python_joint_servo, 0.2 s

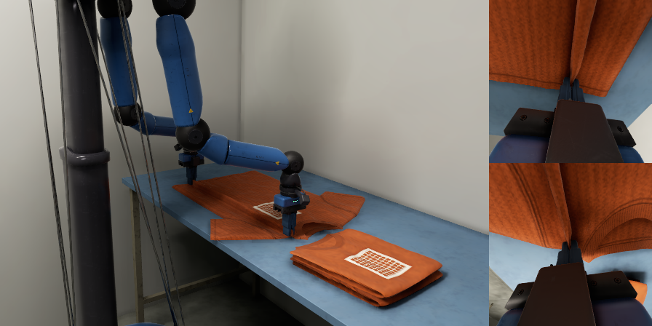R joints 20 1 76 0 -78 -110, 406 -334 820, -1 0 -100, 100 0 -1, 5. L joints 14 -1 79 0 -78 -104, 404 297 819, 0 0 -100, -100 0 0, 5. Torso joints 845. Base. Camera -548 -1452 1435, 55 79 -26, 82 -57 1
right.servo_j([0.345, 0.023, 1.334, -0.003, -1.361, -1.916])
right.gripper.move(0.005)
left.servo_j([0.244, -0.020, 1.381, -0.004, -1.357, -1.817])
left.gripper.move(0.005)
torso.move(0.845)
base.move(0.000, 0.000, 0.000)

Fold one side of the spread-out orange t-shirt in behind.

right.servo_j([0.346, 0.009, 1.407, -0.004, -1.420, -1.918])
right.gripper.move(0.004)
left.servo_j([0.250, -0.033, 1.449, 0.002, -1.420, -1.815])
left.gripper.move(0.006)
